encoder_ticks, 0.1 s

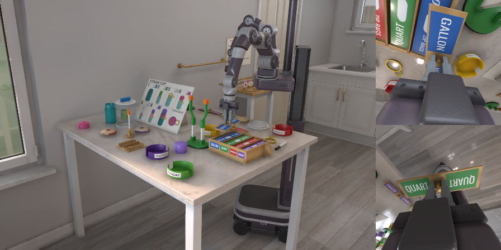R joints 21 9 44 103 1 23 22, 355 -300 1068, 1 1 -100, -69 -72 -1, 17. L joints 65 38 29 87 2 27 6, 233 557 1005, 0 -2 -100, 95 -30 1, 17. Torso joints 878. Base. Camera -20 2277 1555, 26 -91 -32, -96 -27 0
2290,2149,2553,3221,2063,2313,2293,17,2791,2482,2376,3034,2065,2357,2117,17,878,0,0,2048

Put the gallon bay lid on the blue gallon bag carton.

2290,2148,2552,3221,2062,2313,2294,11,2831,2561,2327,2929,2056,2423,1986,11,878,0,0,2048
